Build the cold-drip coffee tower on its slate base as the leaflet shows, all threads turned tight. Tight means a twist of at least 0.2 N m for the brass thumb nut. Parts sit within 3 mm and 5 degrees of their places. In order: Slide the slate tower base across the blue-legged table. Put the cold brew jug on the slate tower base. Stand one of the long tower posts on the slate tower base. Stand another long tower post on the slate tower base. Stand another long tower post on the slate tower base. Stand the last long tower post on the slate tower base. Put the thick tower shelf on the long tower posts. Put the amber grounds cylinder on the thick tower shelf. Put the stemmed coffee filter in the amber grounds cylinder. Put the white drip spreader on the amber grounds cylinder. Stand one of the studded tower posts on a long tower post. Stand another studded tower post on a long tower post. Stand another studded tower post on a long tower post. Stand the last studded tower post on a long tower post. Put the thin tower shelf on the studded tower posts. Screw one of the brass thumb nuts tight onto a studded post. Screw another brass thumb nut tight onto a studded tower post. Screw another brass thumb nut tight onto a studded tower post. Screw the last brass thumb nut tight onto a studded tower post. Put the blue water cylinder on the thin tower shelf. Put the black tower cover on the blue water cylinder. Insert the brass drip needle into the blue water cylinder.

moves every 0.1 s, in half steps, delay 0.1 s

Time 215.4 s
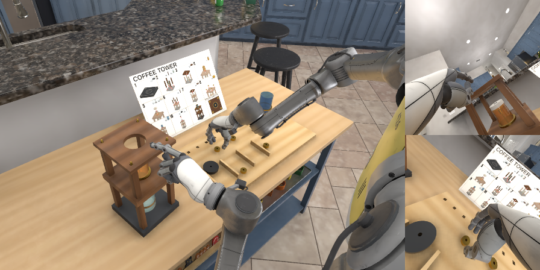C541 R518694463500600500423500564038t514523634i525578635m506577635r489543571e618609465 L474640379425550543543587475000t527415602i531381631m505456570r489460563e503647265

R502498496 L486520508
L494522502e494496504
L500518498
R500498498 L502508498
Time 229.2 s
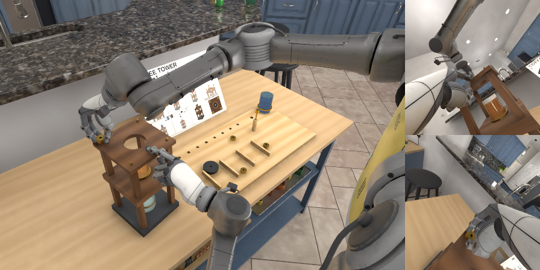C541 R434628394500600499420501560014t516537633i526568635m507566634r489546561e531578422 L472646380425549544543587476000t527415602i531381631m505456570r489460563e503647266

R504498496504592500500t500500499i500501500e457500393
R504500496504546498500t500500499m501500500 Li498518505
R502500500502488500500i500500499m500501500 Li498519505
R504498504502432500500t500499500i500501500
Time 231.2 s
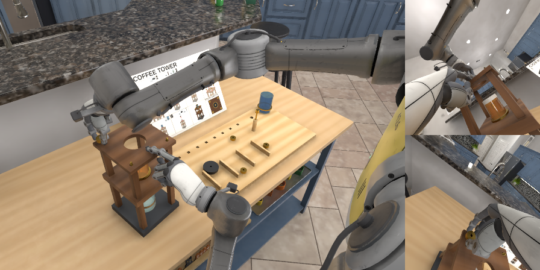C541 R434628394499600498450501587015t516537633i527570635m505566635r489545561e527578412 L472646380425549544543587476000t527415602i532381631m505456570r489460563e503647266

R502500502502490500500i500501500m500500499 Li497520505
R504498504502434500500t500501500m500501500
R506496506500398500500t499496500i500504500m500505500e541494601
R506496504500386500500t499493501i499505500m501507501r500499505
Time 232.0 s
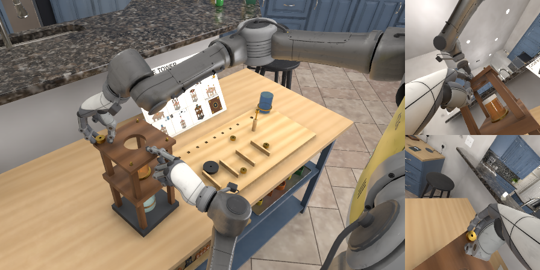C541 R434628394501600501400501503027t515528634i526571636m507573635r489543571e539575435 L472646380425549544543587476000t527415602i531381631m505456570r489460563e503647266

R502500502t501510498i499495499m500496499r500501499
R502502500498498500500t503528492i498488496m500487496r500500497
R502498500500524500500t505541482i497481492m499480492r500500497
R502496500500570500500t505539480i497479491m499482492r500500497e481506471
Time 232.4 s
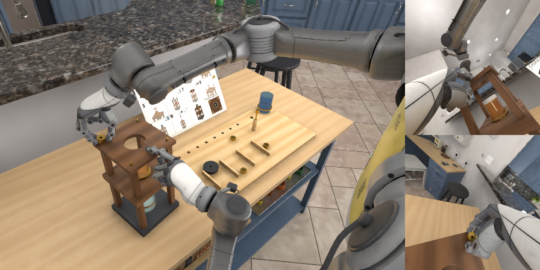C541 R434629394500600500400500493015t516536633i525566635m507568634r489543570e539576436 L472646380425549544543587476000t527415602i531381631m505456570r489460563e503647266

R502496498500602500500t505539480i496478491m499480491r500500497
R502496496500614500500t504537480r500500497
R504496496502616500500t502520492i498489496m499489496r500500499e449504404
R504498496502616500500t500500499i501500500m499500500r500500502
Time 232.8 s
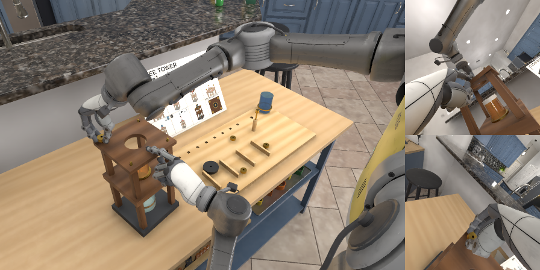C541 R434629394500600498420501561013t517538633i524566635m507569634r489543566e531578422 L472646380425549544542587476000t527415602i531381631m505456570r489460563e503647266

R504498498504590498500t500499500i502500500
R504500498504546498500i501500500m500500499
R504500500502488498500t500499500i500500499m500500499
R506498504500434500500i500501500e528496573
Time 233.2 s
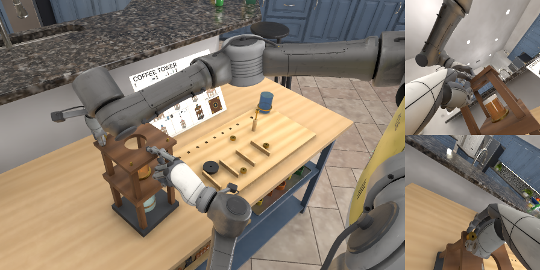C541 R434629393500600500459500591017t516535633i526567635m506571634r489543568e527578411 L472646380425549545542587476000t527415602i532381631m505456570r489460563e503647266

R506498506500398500500t500498500i500502500m501502500
R506496506500386500500t500498500i500502500e549490602 Li497521506
R502496502500384500500t499496501m501499501r500500503
R500496500498384500500i499501500m500497501
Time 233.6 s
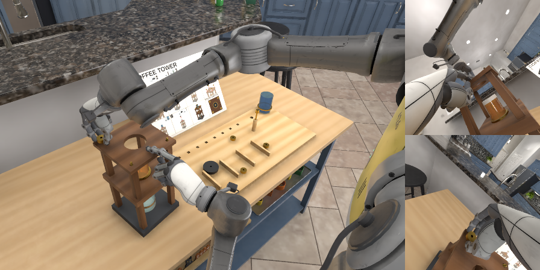C541 R434628394501600501409500542022t516533633i526570635m507573634r489543568e536576430 L472646380425549544542587476000t527415602i530381631m505456570r489460563e503647266

R500498502496408502500t499497501e523488541 Li499520505
R500500504496454502500i500501500m500496500 Li499519505
R502500500498486502500t501508499i500497500m500497499
R504500498t503526492i499488497m499489496r500500498
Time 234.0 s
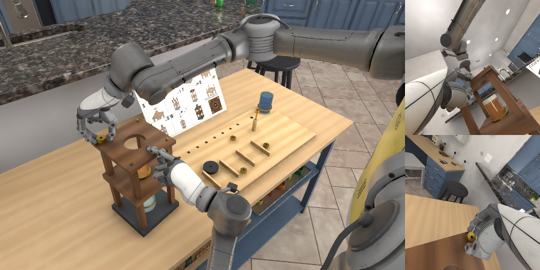C541 R434629394500600500400500492023t515530634i526571635m507568635r489543571e539574436 L472646380425549544542587476000t527415602i531381631m505456570r489460563e503647266

Rt505540482i497480493m499482491r500500497
Rt503531486i498484494m499484492r500500497 Li499519504
Rt502527489m499485493r500500497
Rt502526490i497485495r500500497 Li498519504
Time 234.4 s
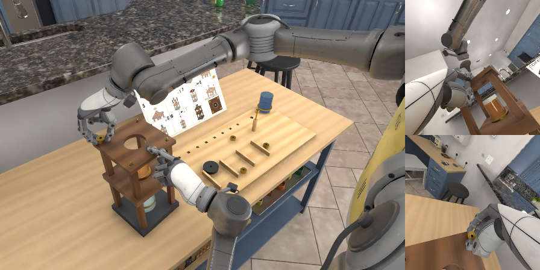C541 R434629394500600500400500491013t517537633i526568635m506567634r489543568e539575436 L472646380425549544542587476000t527415602i531381631m505456570r489460563e503647266

Rt502524490i497487496m500486494r500500497 Li498520504
R502498500500526500500t501521492i497489497m501488495r500501497
R500496500500570500500t501519493i498490497m501489496r500501497 Li498520505
R498496498500602500500t500518494r500501497e466508445
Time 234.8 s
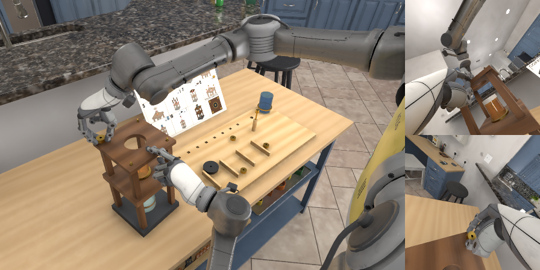C541 R434629394500600500400500505014t516537633i526567635m506567635r489544564e538576434 L472646380425549544543587476000t527415602i531381631m505456570r489460563e503647266

R498494498500614500500t501519493
R500494498502616500500t500510497i499495499m500494498
R502494498504616500500t500501500i500501500m500501500r500500502
R502496498504590498500t500500499e457498391
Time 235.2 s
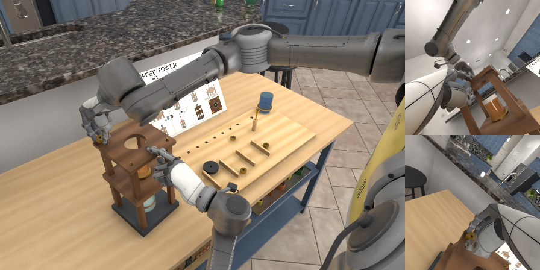C541 R433628394500600499443501582016t516535634i526568635m507567635r489545562e528578416 L472646380425549544543587476000t527415602i531381631m505456570r489460563e503647266

R502498498504546498500i500501500m500501500
R502498500502488500500t500501500i500501500
R504498504502432500500t500501500m500501500
R506498506500398500500t499496500i500505500m500505499e545494605
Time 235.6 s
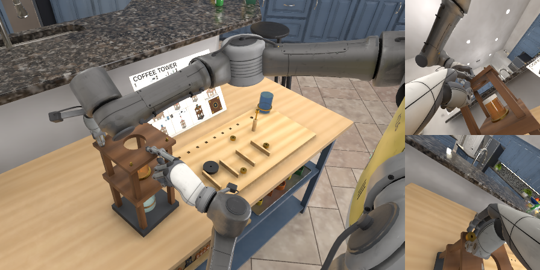C541 R433628394500600500442500581019t516534634i526570635m507569636r489545564e528577415 L472646380425549544543587476000t527415602i532381631m505456570r489460563e503647266

R506496506500386500500t499494500m500506499r500499504 Li497521506
R502496502498384500500t500497501i499496500m500501500r500499508
R500496500498384500500t500499501i499495500m500501501e538484565
R500498502496410502500t500499500i500495500m500501500
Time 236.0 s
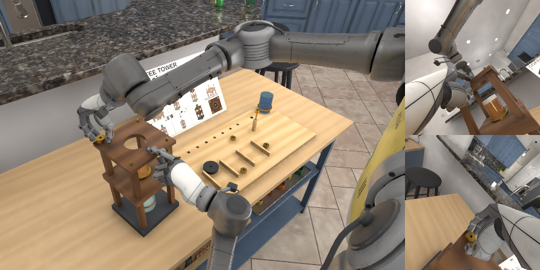C541 R433628394501600501402501522026t515529634i526570635m507573635r489543570e537575433 L472646380425549544543587476000t527415602i531381631m505456570r489460563e503647266

R500498502496454504500t501509498i500497499m500496499
R502500500t503526491i498489496m500487495r500500497 Li498520505
R502500500498498500500t500499500i500499500m500500501r500499500
R502498500500524500500t499497501i500501501m500503502r500500501
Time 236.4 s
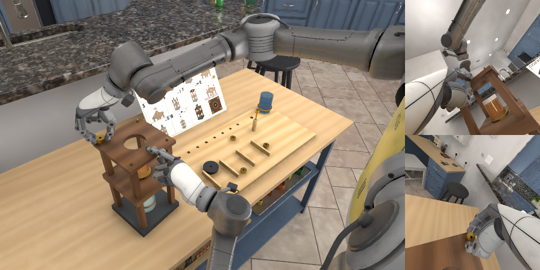C541 R433628394500600500400500492017t516535633i525567635m507569634r489543570e539574436 L472646380425549544543587476000t527415602i531381631m505456570r489460563e503647266

R502496500500570500500t501515496i499492498m500495499r500500499
R502498498500602500500t504534486i497484494m499484493r500500497
R502498498500614500500t505542479i496478490m499479490r500500497e456508425
R502498496502616500500t502521492i498489496m500491496r500500499
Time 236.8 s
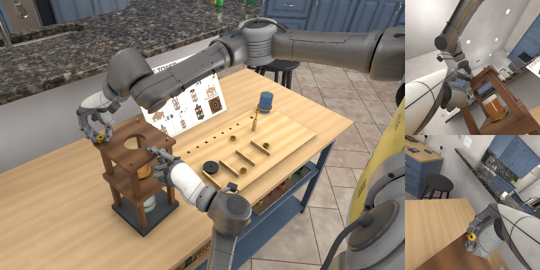C541 R433628394500600499414501552013t516537633i525566635m506567634r489543568e534577427 L472646380425549544543587476000t527415602i531381631m505456570r489460563e503647266

R504498498502616500500t500498500i501500500m501502501r500500502 Li499520504
R504500498504592500500t500497500i501501500m500503501
R502500498504546498500i500501500r500500502 Li498520504
R502500500502488498500t500498500i499502500m500502500e500492504
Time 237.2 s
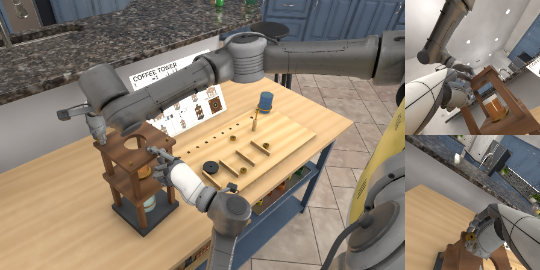C541 R433628394500600499460501592019t516533633i526567635m506570635r489543570e526578409 L471646380425549544543587476000t527415602i532381631m505456570r489460563e503647266

R504498504502432500500m500502500
R506496506500398500500t499497500i500503500m500504500
R506496504500386500500i500504500m500503500e549492602
R502496502498384500500t500501501i500497500m500497500r500500501 Li498521505
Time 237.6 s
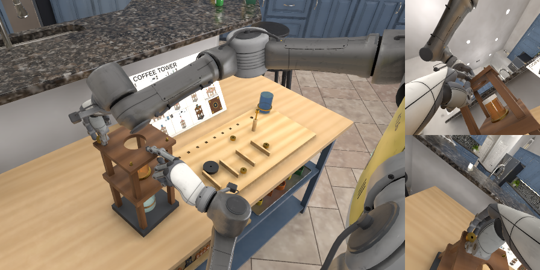C541 R433628394501600500420500560024t515531633i525570635m506573635r489543571e533576426 L472646380425549544543587476000t527415602i531381631m505456570r489460563e503647266

R500496502498384500500i500496500
R500496502498410502500e525486541
R502500502496454504500t501503500i500498500m500496500
Rt500507498i500497499m500498499
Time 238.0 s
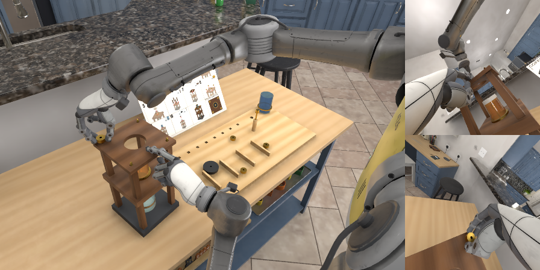C541 R433628394500600501400500494020t515532634i526567635m507569635r489543571e539573436 L472646380425549544543587476000t527415602i531381631m505456570r489460563e503647266

R502500500498498500500t502523492i498490496m500491496r500500497
R500498500500526500500t503530488i498486495m499488494 Li498521506
R500496500500570500500t503528489r500500497
R502496498500602500500t503531487i498485495m499486494r500500497
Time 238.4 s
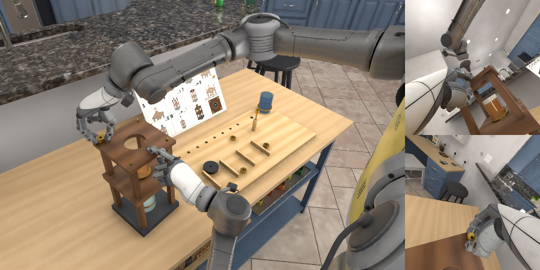C541 R433628395500600500401500514014t516536633i526565635m506567634r489543568e538575434 L472646380425549544543587476000t527415602i531381631m505456570r489460563e503647266

R502496498500614500500t503533484i497484493m500485493r500500497e456508425
R502496498502616500500t501517494i498492497m500492497r500500499 Li498521505
R504498498504616500500t500499500i499500500m500499500r500500502 Li498520505
R504498496504590500500t500499500i500501500m500501500
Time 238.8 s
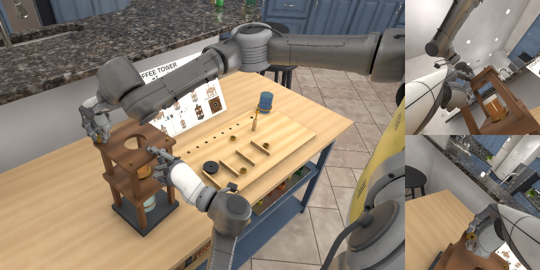C541 R433628394500600498435501576014t516536633i526565635m506568634r489543566e528577416 L472646380425549544542587476000t527415602i531381631m505456570r489460563e503647266

R504500498504546498500t500499500i500501500
R502500502502490498500i500501500m500501500e502490504
R504498504500434500500t500499500i500501500
R506496504500398500500t499497500i500504500m500503500
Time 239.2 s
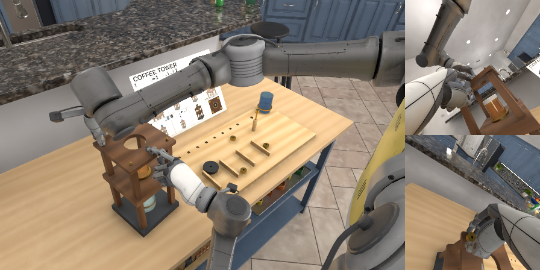C541 R433628394500600500450500586018t516533633i526567635m506570634r489543568e528576416 L472646380425549545542587476000t527415602i532381631m505456570r489460563e503647266

R506496504500386500500t499496500i500503500e547494600 Li498520504
R502498504500384502500t500498501i499498501m501498501r500500503
R500498502498384502500t500499501m501497501
R500496502496408502500m501496500
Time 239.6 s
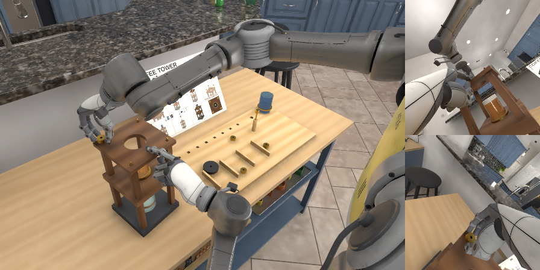C541 R433628394501600501403500523023t515530634i526568636m507570635r489543570e537575433 L472646380425549544543587476000t527415602i531381631m505456570r489460563e503647266

R500498502496452502500t501509499i500495499m500497499e509492516
Rt503526491i498487495m499489495r500500498 Li498520505
Rt500501500i500500499m500498501r500500501
R502498500500526500500t501513496i499490497m500496499r500500499
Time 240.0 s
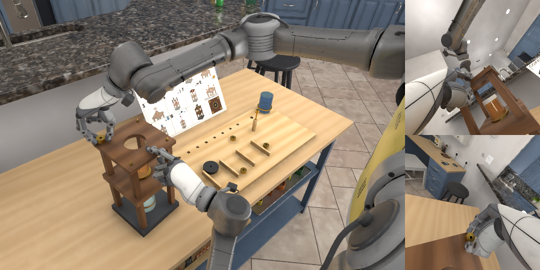C541 R433628395500600500400500491015t516534634i525566636m506565634r489543570e539574436 L472646380425549544543587476000t527415602i531381631m505456570r489460563e503647266

R502496500500570500500t502526490i498483494m500490496r500500497
R504498498500602500500t503528489m499489494e468512449
R504498496500614500500t503527490m499490495r500500497
R504496496502616500500t501514496i498492497m500495498r500500499 L500506498
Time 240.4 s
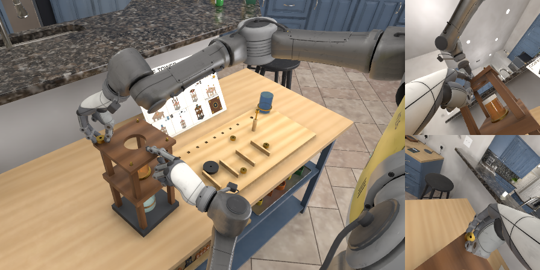C541 R433628395500600499410501543014t516534634i527565635m507564634r489543568e534576427 L472646380425549544543587476000t527415602i531381631m505456570r489460563e503648266

R502498496504616500500t500499500i499500500m501501501r500500502e446504380
R504500496504590500500i500501500
R502500496504546498500t500499500i500501500m500501500
R502500502502490498500i500501500m500501500
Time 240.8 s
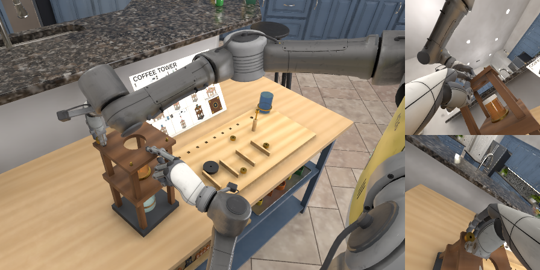C541 R434629394500600499459501591018t516532634i527567636m507566635r489543569e526577409 L472646380425549544543587476000t527415602i531382631m505456570r489460563e503647266

R504498504502434500500t500499500i500501500m500501500
R506498506500398500500t499496500i500505500m500505500e545494605
R506496504498386500500t499495500i499506500m500507500r500500501
R502496502498384500500t501504501i499499500m499498501r500500502e549490586
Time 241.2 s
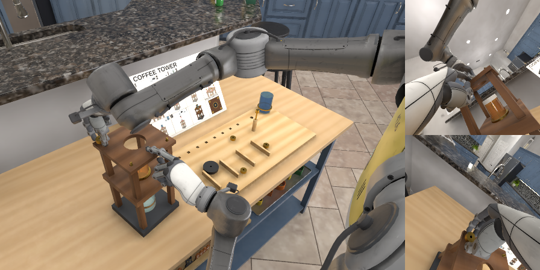C541 R434628394501600501414501551027t515528634i527572636m507571635r489543569e533576426 L472646380425549544543587476000t527415602i531382631m505456570r489460563e503647266

R500496502498384502500t501508499i499494499m499496500 Li498519505
R498496502498408502500t502522494i498487497m499489497r500500499
R500498502496454502500t500501500i500498500m500499500r500500501
Rt500506498i499497499m500498499r500500501
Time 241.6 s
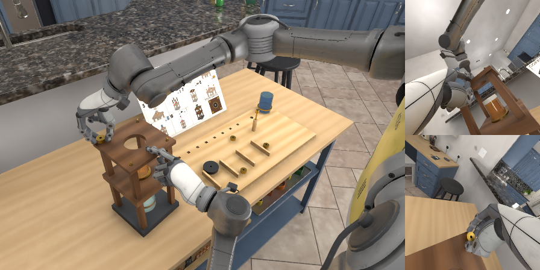C541 R433629395501600501400501493015t516535634i526567635m506566635r489543570e539574435 L472646380425549544543587476000t527415602i531381631m505456570r489460563e503647266

Rt501518494i498491497m500492497r500500498
R502500500t503530488i497485495m500487494
Rt503528489i498486495r500500497 Li499519505
Rt502527489r500500497
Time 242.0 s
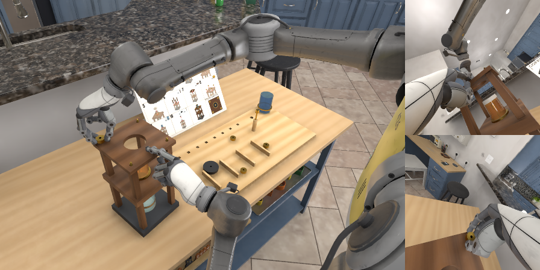C541 R433629395500600500400500491014t516536633i525567635m506565634r489543569e539574436 L472646380425549544543587476000t527415602i531381631m505456570r489460563e503647266

Rt502525490m499489495r500500497
Rt502522492i498489496m499490496r500500497
R502498500500524500500t501519494i498490497m500492497r500501497e494498492
R502498500500570500500t501517494i498491497m501493497r500501497
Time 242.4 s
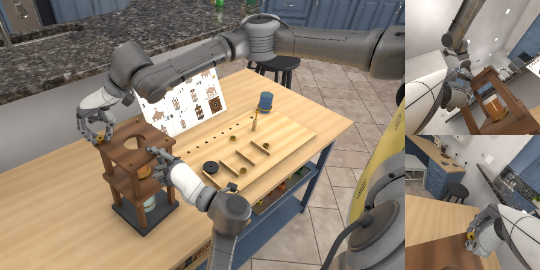C541 R433629395500600500400500493014t516536634i526566635m506565634r489544565e539574435 L472646380425549544543587476000t527415602i531381631m505456570r489460563e503647266

R500496498502602500500t501516495i498492498m500494498r500501497
R502496496502614500500t500514496i498493498e454510423 Li498519505
R502498496502616500500t500507498i499496499m500497499
R504500498502616500500t500501500i500499500m501500500r500500502
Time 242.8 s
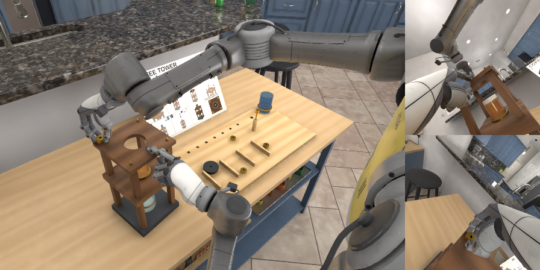C541 R433628394500600499420501560015t516535634i526567635m506566635r489545562e531576422 L472646380425549544543587476000t527415602i531381631m505456570r489460563e503647266

R504500498504592500500t500500499i501500500e457502393
R502500498504546498500i500501500m500501500
R502500500502488498500t500500499
R504500504502432500500i500502499m500501499
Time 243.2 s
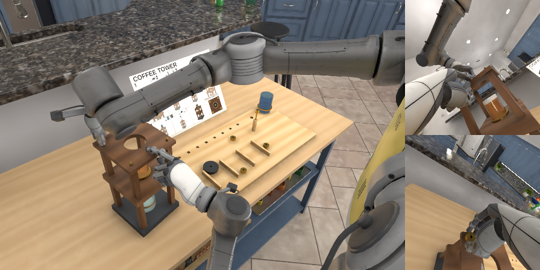C541 R433629394500600499459501591018t516533634i527568636m507567635r489545564e526576411 L472646380425549544543587476000t527415602i532381631m505456570r489460563e503647266

R506498506500398500500t499496500i500505499m500505499e545494605
R506496506500386500500t499494501i500506500m500507500r500499504
R502496502498384500500t500498501i499497501m500502501r500499508
R500496500498384500500t500499501i499497501m500501501e538488563
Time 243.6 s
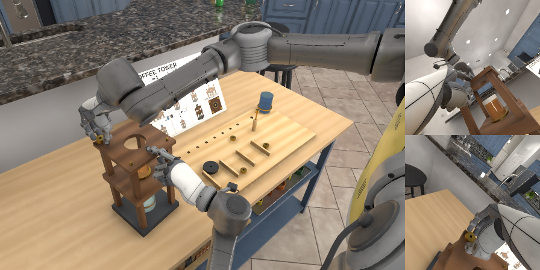C541 R434629395501600501409500542028t515529634i526573635m507573635r489544566e535575430 L472646380425549544543587476000t527415602i531381631m505456570r489460563e503647266

R498496502498410502500t500501500i499495500m500501500
R500498502496454504500t500503500m500499500
Rt502520495i499491497m500491497r500500498 Li498519504
Rt500501500i500498500m500499500r500499500
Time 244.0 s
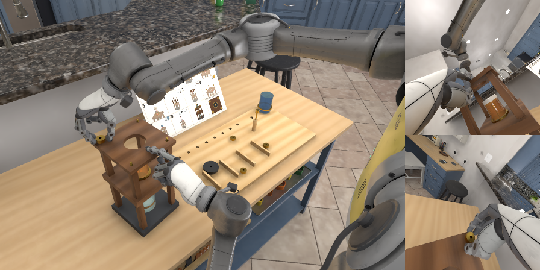C541 R433629395500600500400500491023t515531634i525568635m507572635r489544571e539574436 L472646380425549544543587476000t527415602i531382631m505456570r489460563e503647266

R502498500500524500500i500501500m500499500
R502496500500570500500t501509498i499495499m500498500e483504473
R502498498500602500500t503529489i498487495m499488495r500501497
R502496498500614500500t505542479i497479491m499481491r500500497
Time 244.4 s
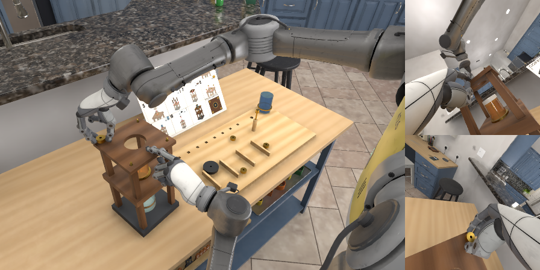C541 R433628395500600499403500523017t516534634i525567635m507568634r489543571e536575431 L472646380425549544543587476000t527415602i531382631m505456570r489460563e503647266

R502496498502616500500t502520493i498490497m500492497r500500499e449508402 Li499518505
R502498498504616500500t499497501i500501500m501503501r500499502
R504498498504592498500t499496501i499502500
R504500498502546498500m500503500r500500502
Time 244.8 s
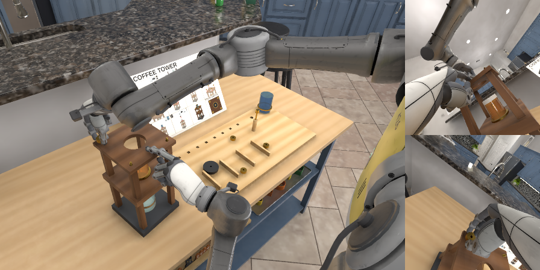C541 R433629394500600499450501587017t516534634i526567635m507568634r489543570e526577411 L472646380425549544543587476000t527415602i531381631m505456570r489460563e503647266

R502500502502488500500t500498500i500501500m500502500
R504498504502432500500t500498500i500502500m500502500e524492571
R506496504502398500500t499496499i500503500m500503500 Li497519505
R506496504500386500500t500497500i500504501
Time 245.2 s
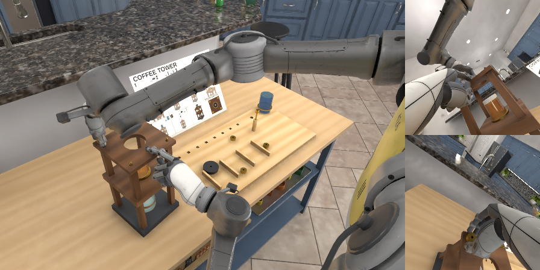C541 R433629394500600500434500575023t515531634i525570635m507571634r489543571e531576422 L472646380425549544543587476000t527415602i531381631m505456570r489460563e503647266

R502496502498384500500t501505500i500497500m500498501e545488583
R500496502498384500500t501504500
R498496502496410502500t501505500i500495500m500496501
R500498502496454504500t500499500i501500500m499500500
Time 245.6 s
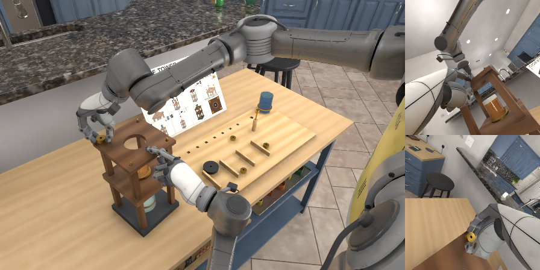C541 R433629395501600501400501497019t516533634i525568635m507569635r489543572e538573435 L472646380425549544543587476000t527415602i531381631m505456570r489460563e503647266

R502500502t501517495i499493498m499493497r500501498
R502500500t504533486i498485494m499486493r500500497
R500498500498526500500t504535485i497484494m500485493r500500497
R500496500500570498500t504535484i497483493m500485493r500500497e483502471
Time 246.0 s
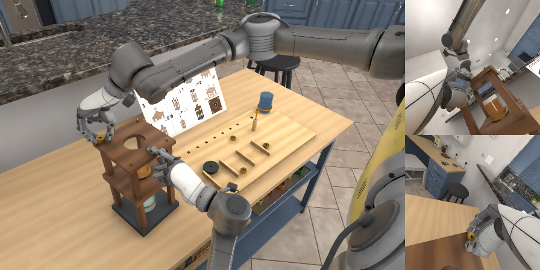C541 R433629395500600500400500493014t516536633i526566635m506567634r489543569e539574436 L472646380425549544543587476000t527415602i531381631m505456570r489460563e503647266

R502496498500602500500t504535483i497483493r500500497
R502496498502614500500t503532485i497484494r500500497
R502496498502616500500t501517494i498492497m500492497r500500499
R502496496502616500500t500499500i499500500m500499500r500500502e446502382
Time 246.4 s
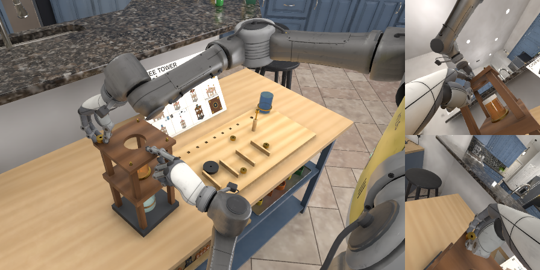C541 R434629395500600499420501560014t516536633i526566635m507567634r489543566e531576422 L472646380425549544543587476000t527415602i531381631m505456570r489460563e503647266

R504498496504592500500i500501500m500501500
R504500498504548498500
R504500502502490498500t500501500i500501500
R504498504502432500500t500499500i500501500m500501500
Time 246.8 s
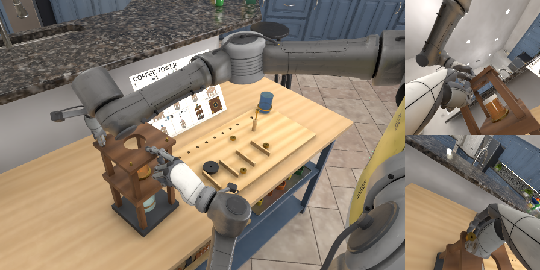C541 R433629394500600500455501590018t516534634i525568635m507569635r489543568e526576411 L471646380425549544543587476000t527415602i532381631m505456570r489460563e503647266

R506498506500398502500t499496500i500505500m500504500e543494605
R506496506500386500500i500504500 Li498519504
R502496504498384500500t500499501i500497501m500497501r500500504
R498496500498384500500t500499501i500497501m500497501e540486563 L500508498i499518504
